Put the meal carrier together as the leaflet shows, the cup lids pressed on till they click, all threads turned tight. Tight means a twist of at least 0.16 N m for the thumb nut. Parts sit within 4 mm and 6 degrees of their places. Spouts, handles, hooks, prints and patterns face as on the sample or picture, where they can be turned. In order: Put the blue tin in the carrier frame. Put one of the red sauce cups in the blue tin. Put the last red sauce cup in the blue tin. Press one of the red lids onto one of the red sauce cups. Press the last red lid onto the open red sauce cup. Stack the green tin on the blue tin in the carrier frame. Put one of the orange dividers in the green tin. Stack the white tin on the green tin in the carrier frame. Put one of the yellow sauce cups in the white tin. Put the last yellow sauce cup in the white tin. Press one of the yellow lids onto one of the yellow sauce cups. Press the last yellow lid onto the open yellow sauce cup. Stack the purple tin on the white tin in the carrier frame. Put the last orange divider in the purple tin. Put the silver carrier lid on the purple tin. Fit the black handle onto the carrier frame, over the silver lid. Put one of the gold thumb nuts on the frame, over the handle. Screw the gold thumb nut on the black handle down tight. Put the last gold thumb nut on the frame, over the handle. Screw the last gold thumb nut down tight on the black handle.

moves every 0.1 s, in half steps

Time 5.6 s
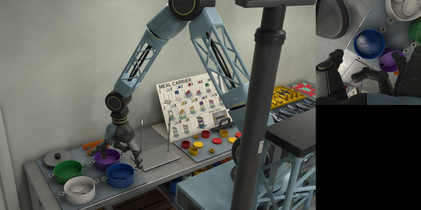C526 R466712553500600500408500538143t500415676i530623658m500581678r470474620e529548531

R488522498r500500499
hold
hold
hold
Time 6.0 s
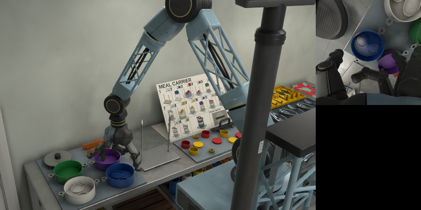C526 R465715553500600500408500538143t500415676i530623658m500581678r470475619e526550531

hold
hold
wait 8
R500514500
R500528498500498500500
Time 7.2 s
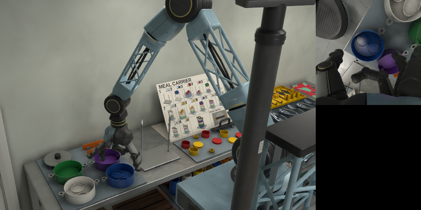C526 R465715553500600500408500538143t500415676i530623658m500581678r470475619e526550532

R500546498
R500554498
R502550500
R502536500
